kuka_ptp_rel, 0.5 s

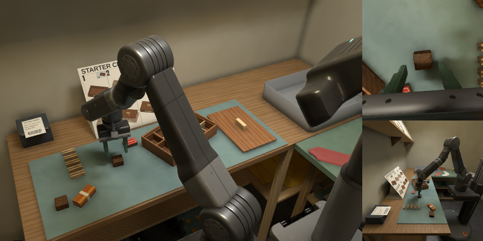R joints -20 47 81 0 53 30, 586 125 912, 0 0 -100, 17 99 0, 58. Torso joints 485. Base. Camera -312 363 1741, 69 -40 -60, -48 -88 2

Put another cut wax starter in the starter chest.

PTP_REL {A1 0.04, A2 3.02, A3 0.71, A4 -0.01, A5 -3.75, A6 -0.02}
